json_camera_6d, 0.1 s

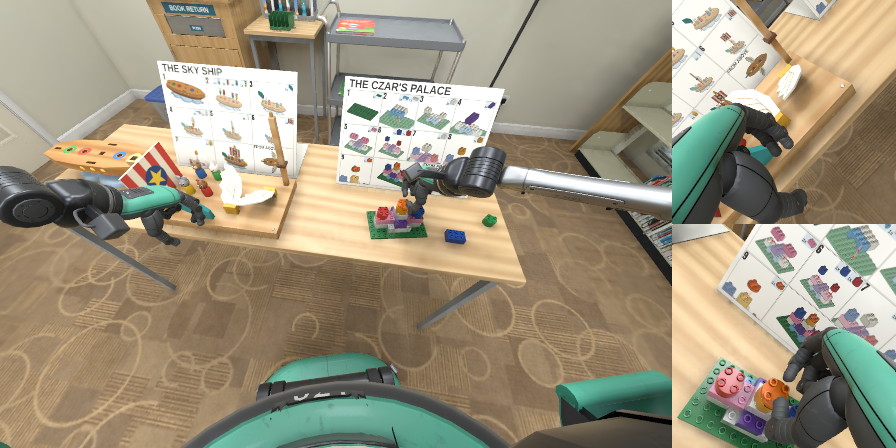R 179 -57 571, -16 57 81, -7 -82 57, 8, tips 17 30 107, 18 63 108, 6 44 74, -10 40 66, -21 39 59. L -317 12 473, -1 59 81, -41 73 -54, 44, tips 15 -17 124, 24 -76 126, 6 -76 125, -10 -40 66, -21 -39 59. Base. Camera 530, 2 -58 -81
{"right": {"position": [0.179, -0.057, 0.571], "rotation": [-0.984, -0.033, -0.176, -0.074, -0.822, 0.565], "gripper": 0.008, "thumb": [0.017, 0.030, 0.107], "index": [0.018, 0.063, 0.108], "middle": [0.006, 0.044, 0.074], "ring": [-0.010, 0.040, 0.066], "little": [-0.021, 0.039, 0.059]}, "left": {"position": [-0.317, 0.012, 0.473], "rotation": [0.912, 0.337, -0.234, -0.410, 0.733, -0.543], "gripper": 0.044, "thumb": [0.015, -0.017, 0.124], "index": [0.024, -0.076, 0.126], "middle": [0.006, -0.076, 0.125], "ring": [-0.010, -0.040, 0.066], "little": [-0.021, -0.039, 0.059]}, "base": [0.000, 0.000, 0.000]}

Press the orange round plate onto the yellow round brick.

{"right": {"position": [0.178, -0.053, 0.576], "rotation": [-0.984, -0.033, -0.176, -0.074, -0.822, 0.565], "gripper": 0.008, "thumb": [0.017, 0.026, 0.106], "index": [0.019, 0.059, 0.106], "middle": [0.006, 0.043, 0.074], "ring": [-0.010, 0.040, 0.066], "little": [-0.021, 0.039, 0.060]}, "left": {"position": [-0.317, 0.012, 0.473], "rotation": [0.912, 0.337, -0.234, -0.410, 0.733, -0.543], "gripper": 0.044, "thumb": [0.015, -0.016, 0.124], "index": [0.024, -0.076, 0.126], "middle": [0.006, -0.075, 0.125], "ring": [-0.010, -0.040, 0.066], "little": [-0.021, -0.039, 0.059]}, "base": [0.000, 0.000, 0.000]}
